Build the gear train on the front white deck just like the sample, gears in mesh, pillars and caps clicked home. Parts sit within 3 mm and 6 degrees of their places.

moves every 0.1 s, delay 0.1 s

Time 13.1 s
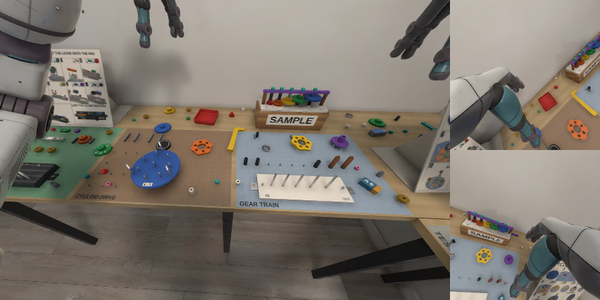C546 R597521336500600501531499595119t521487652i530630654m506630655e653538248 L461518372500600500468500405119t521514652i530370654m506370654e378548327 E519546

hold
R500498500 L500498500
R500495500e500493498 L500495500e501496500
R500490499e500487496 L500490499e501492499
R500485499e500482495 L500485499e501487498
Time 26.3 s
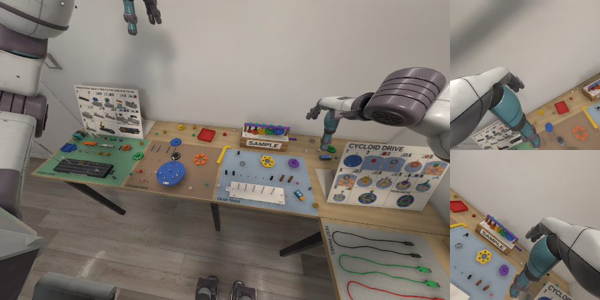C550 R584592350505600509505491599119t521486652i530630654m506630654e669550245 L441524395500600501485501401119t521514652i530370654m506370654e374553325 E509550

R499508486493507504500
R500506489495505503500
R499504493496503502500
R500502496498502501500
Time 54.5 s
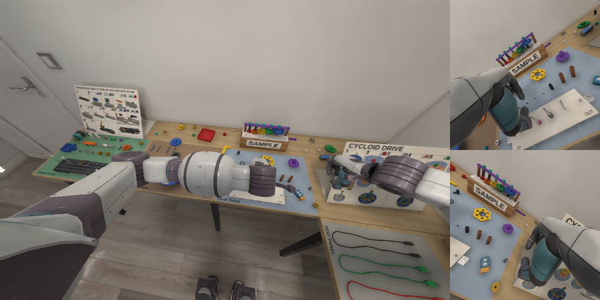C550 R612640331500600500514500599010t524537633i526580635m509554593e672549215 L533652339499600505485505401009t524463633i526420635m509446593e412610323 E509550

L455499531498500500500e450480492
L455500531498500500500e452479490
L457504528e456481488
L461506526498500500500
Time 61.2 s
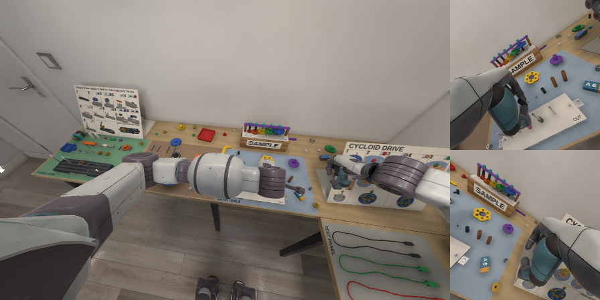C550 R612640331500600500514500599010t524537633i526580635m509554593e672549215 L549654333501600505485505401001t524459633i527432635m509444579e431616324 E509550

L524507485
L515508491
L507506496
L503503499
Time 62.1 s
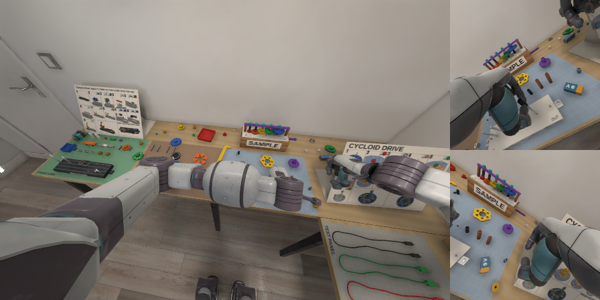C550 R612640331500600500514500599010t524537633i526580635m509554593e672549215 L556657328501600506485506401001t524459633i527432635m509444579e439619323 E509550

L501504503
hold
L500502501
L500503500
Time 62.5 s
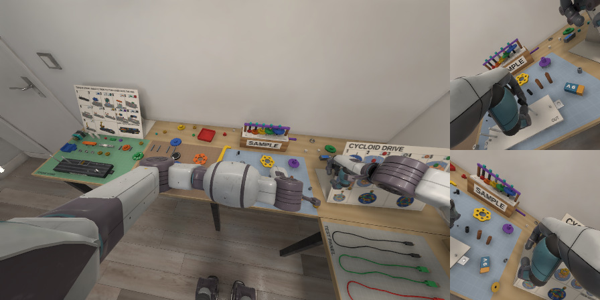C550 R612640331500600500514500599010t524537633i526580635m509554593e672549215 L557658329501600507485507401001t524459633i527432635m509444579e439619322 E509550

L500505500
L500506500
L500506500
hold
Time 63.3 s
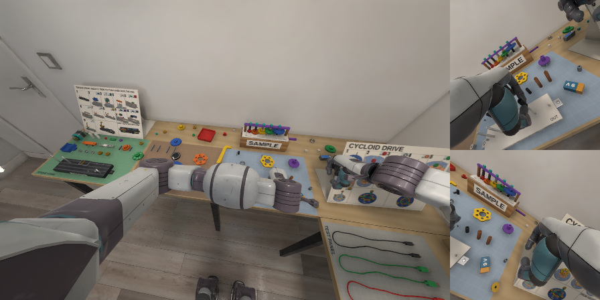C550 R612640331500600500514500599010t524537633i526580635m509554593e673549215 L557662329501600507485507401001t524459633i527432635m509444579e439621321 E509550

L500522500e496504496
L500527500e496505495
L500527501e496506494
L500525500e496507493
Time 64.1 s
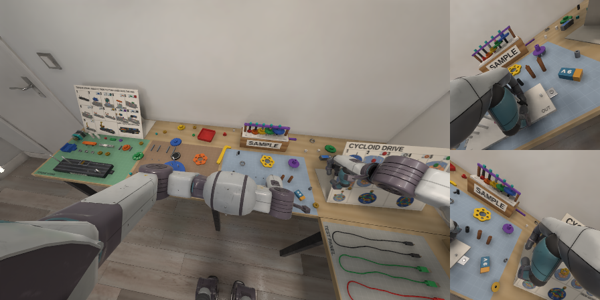C550 R612640331500600500514500599010t524537633i526580635m509554593e673549215 L557676329502600507485507401001t523459632i527432635m509444579e437624318 E509550

Lt502494499
hold
Lt502496499i501505498
L500501501t500499500i500502500
Lt500501500i500499500
hold
L500501500t500501500i500499500
Lt500501500i500499500
Lt500503500i499497500
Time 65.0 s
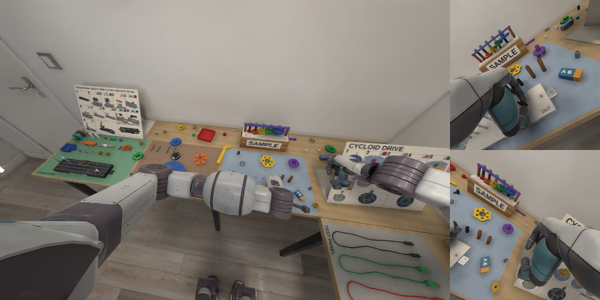C550 R612640331500600500514500599010t524537633i526580635m509554593e673549215 L557676329502600506485507401003t523460632i527430635m509444579e437624318 E509550

L499498500t501508503i499490500m500501504
L499495500t501509503i498487500m500500507
L500486500t501507501i499492500m500500507
L500476500t501501499i500498500m500500507
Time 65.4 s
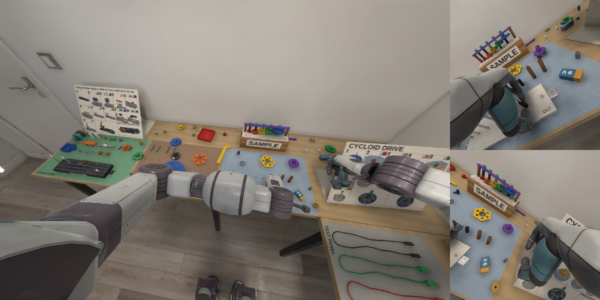C550 R612640331500600500514500599010t524537633i526580635m509554593e673549215 L557674329502600506485507401017t524469634i526418635m509444585e437624318 E509550

L500464502t500497499m500501506e504487511
L498458504t500495499i500501500m500501505e503484515
L495459512500501501500t500496500m500501503e498482515
L490468519499502501500t500497500e490483513
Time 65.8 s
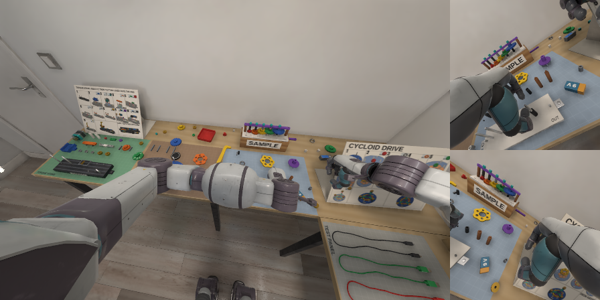C550 R612640331500600500514500599010t524537633i526580635m509554593e672549215 L556658331502600507484507402012t524465633i526419635m509446592e437618323 E509550

L483478532499502501500m500500501e479481512
L478488540499502500500e471481510
L475495547499503500500e465481508
L474498549499504500500e465481506
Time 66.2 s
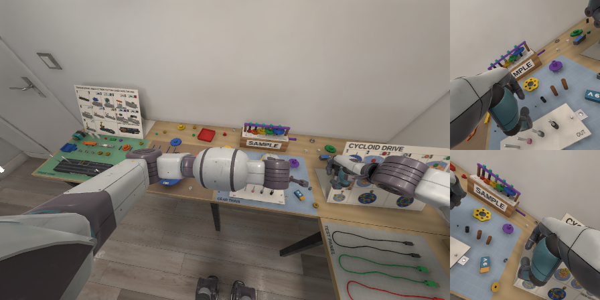C550 R612640331500600500514500599010t524537633i526580635m509554593e673549215 L548652346501600506481506402010t524463633i526419635m509446593e427611327 E509550

L473500550499503500500e466481504
L473500550499503500500e468481503
L474499550499503500500e470481502
L473500550499504500500e473483501
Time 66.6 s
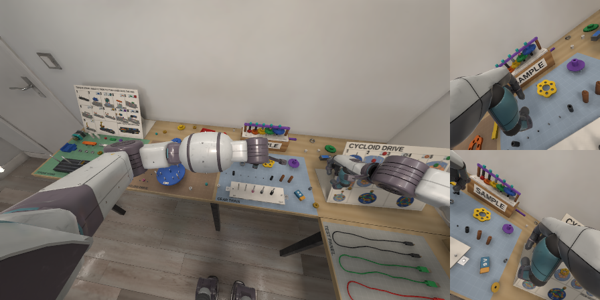C550 R612640331500600500514500599010t524537633i526580635m509554593e673549215 L537652366500600504476504403010t524463633i526419635m509446593e414603329 E509550

L473500550500504499500e475484501
L473500551500503499500e478484501
L473499551500503499500e482484501
L474499550499503500500e485485501
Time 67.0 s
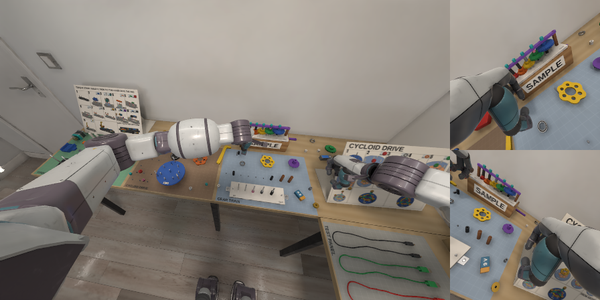C550 R612640331500600500514500599010t524537633i526580635m509554593e673549215 L526651387501600503471503404010t524463633i526419635m509446593e406596329 E509550

L473500550499503500500e487486502
L474501549499503500500e490487503
L473500550500503500500e492487503
L473500550500503500500e495488503
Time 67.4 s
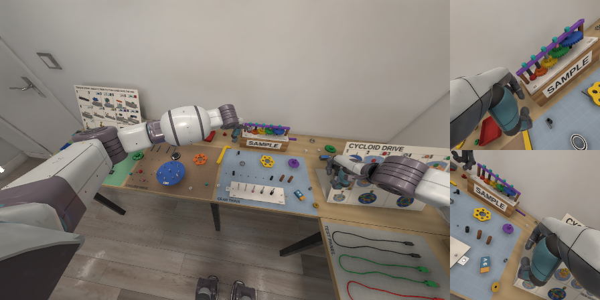C550 R612640331500600500514500599010t524537633i526580635m509554593e673549215 L515651407500600501467501406010t524463633i526419635m509446593e402590331 E509550

L473500550500504500500e498489504
L475501548500503500500e502490505
L478506542500503500500e505494505
L481512536500502500500e507498504
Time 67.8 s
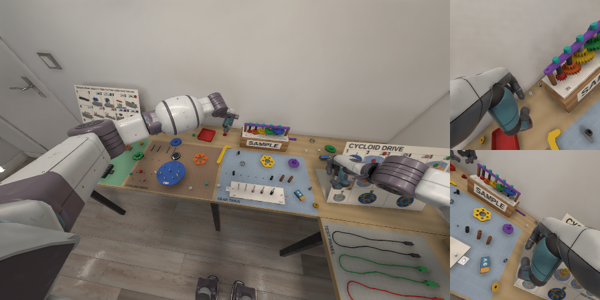C550 R612640331500600500514500599010t524537633i526580635m509554593e673549215 L505652427500600500462500407010t524463633i526419635m509446593e403586333 E509550

L486522525e508505502
L492528515500501500500
L497529506
L499524502
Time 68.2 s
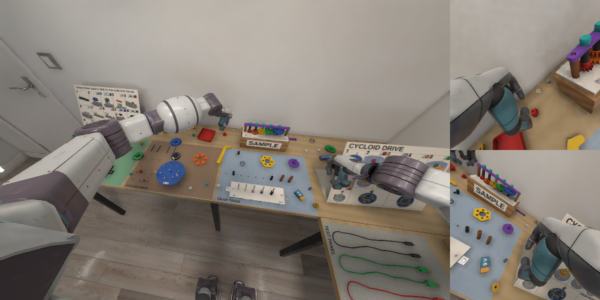C550 R612640331500600500514500599010t524537633i526580635m509554593e673549215 L501662434500600499461499408010t524463633i526419635m509446593e406589333 E509550

L500516500
L500509499
L500503500
hold
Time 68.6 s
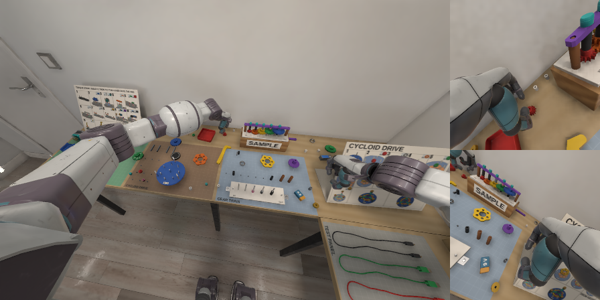C550 R612640331500600500514500599010t524537633i526580635m509554593e672549215 L500666434500600500461500408010t524463633i526419635m509446593e407591333 E509550

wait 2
L500502500
L500505500
L500511500
L500516501
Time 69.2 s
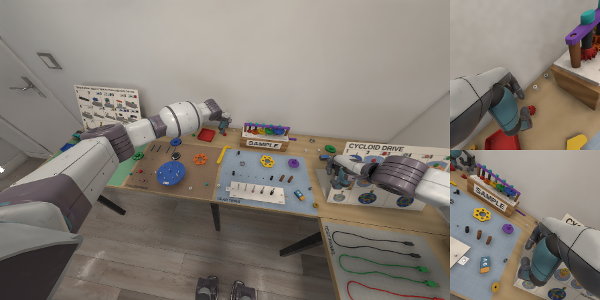C550 R612640331500600500514500599010t524537633i526580635m509554593e673549215 L500668434500600500461500408010t524463633i526419635m509446593e408592333 E509550

L501519500
L501518500
L500514500e503504499
L500509500e502501500
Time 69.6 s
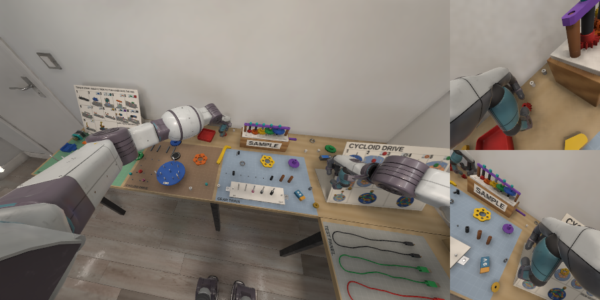C550 R612640331500600500514500599010t524537633i526580635m509554593e672549215 L501675434500600500461500408010t524463633i526419635m509446593e410595332 E509550

L500505500
hold
hold
hold
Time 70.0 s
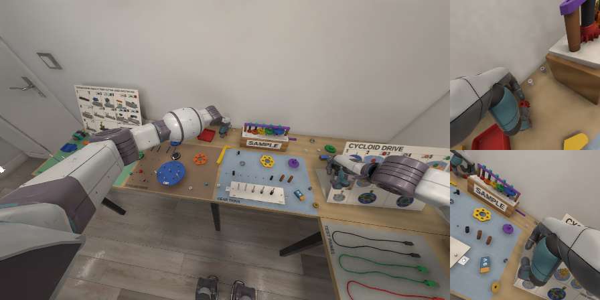C550 R612640331500600500514500599010t524537633i526580635m509554593e673549215 L501676435500600500461500408009t524463632i526419635m509446593e410595332 E509550

L499503500
Lt500502501
Lt500501501i500501500
L500501500t500498501i500504500
L500499500t500497501
Li500504500
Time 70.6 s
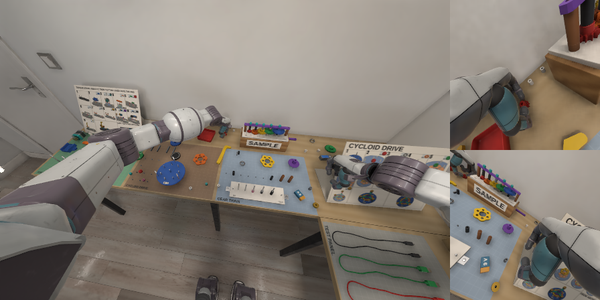C550 R612640331500600500514500599010t524537633i526580635m509554593e673549215 L501676434500600500461500408007t524461632i526422635m509446593e410595332 E509550

L499499501t500498501i500499500
Lt500501500i500502499
Lt501499499i501504498m500500497
Lt501498498i501505498m500501496
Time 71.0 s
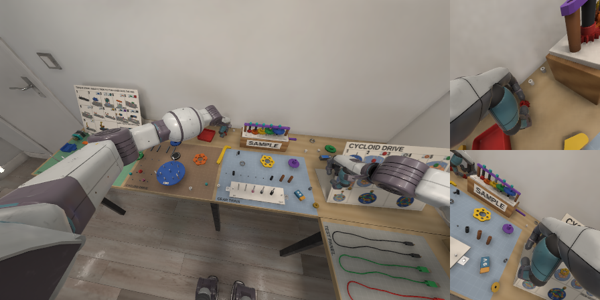C550 R612640331500600500514500599010t524537633i526580635m509554593e673549215 L501676435500600500461500408005t524460633i526424635m509446592e410595332 E509550

Lt501496499i501504499m500500496
L500501500i500503499m500500496
Lt500499500i500501500m500500496
Lm500500496
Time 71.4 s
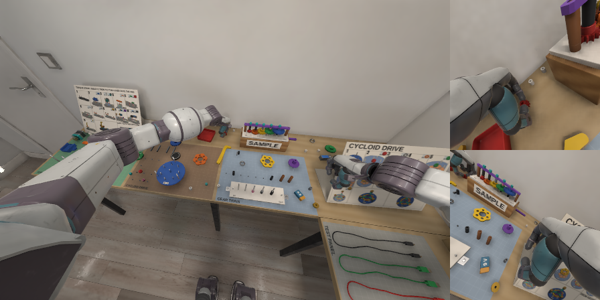C550 R612640331500600500514500599010t524537633i526580635m509554593e673549215 L501676435500600500461500408002t525459632i527426634m509446586e410595332 E509550

Li500500501m500500497
Li500501501
hold
Lm500500501
Lt500498500i500502500
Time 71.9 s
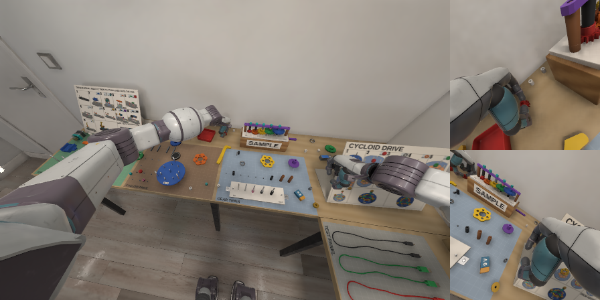C550 R612640331500600500514500599010t524537633i526580635m509554593e673549215 L501676435500600500461500408003t525459632i527426635m509446584e410595332 E509550

Lt500497499m500499499
L500497500i501503499m500499498
L500489500t500496499m500500497
L500473500t500497499m500500497
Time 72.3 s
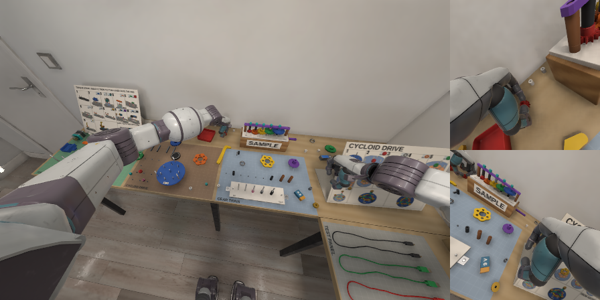C550 R612640331500600500514500599010t524537633i526580635m509554593e672549215 L500675434500600500461500408002t524459633i527427635m509445582e409594332 E509550

L500460500t500499500i500501499m500500498
L500460499m500500501e490482504
L500470499i500502499e493485504
L500484500i500502500e496491502
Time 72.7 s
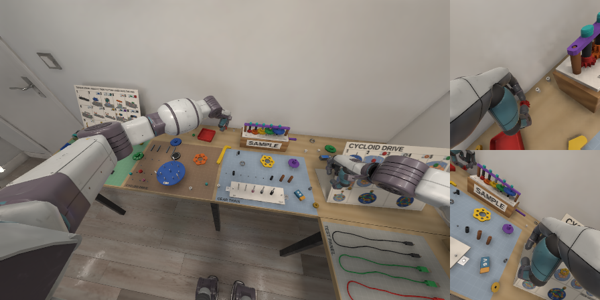C550 R612640331500600500514500599010t524537633i526580635m509554593e673549215 L500660435500600501461501408002t524459633i527426635m509445582e406588334 E509550

Lt500498500m500500502
hold
L501499501m500500502
hold
